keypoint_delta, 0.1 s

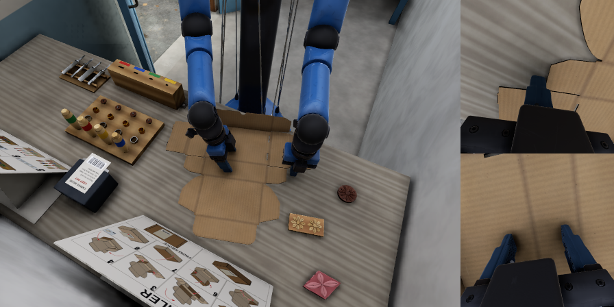R -12 752 426, 30 95 -5, -16 0 -99, 69. L 192 738 374, 0 100 0, -99 0 17, 0. Base. Camera 770, -1 86 51, 100 1 0

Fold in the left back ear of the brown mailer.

R500509499500501504499500495 L499502498500500499500500499 B500500500
